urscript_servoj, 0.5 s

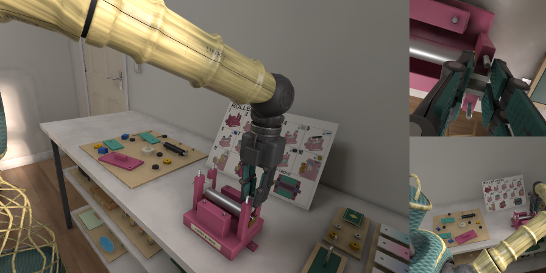R joints 117 43 40 70 -59 -70 -18, 893 -486 147, 1 0 -100, 51 -86 1, 20. Torso joints 618. Base. Camera 634 -856 442, 30 89 -35, 95 -29 7
servoj([2.0495, 0.7420, 0.6912, 1.2203, -1.0359, -1.2178, -0.3082])
rq_move(208)
set_torso([0.618])
set_base([0.000, 0.000, 0.0000])

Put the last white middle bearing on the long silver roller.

servoj([2.0169, 0.7369, 0.6792, 1.2196, -1.0326, -1.1766, -0.3102])
rq_move(237)
set_base([0.000, 0.000, 0.0004])
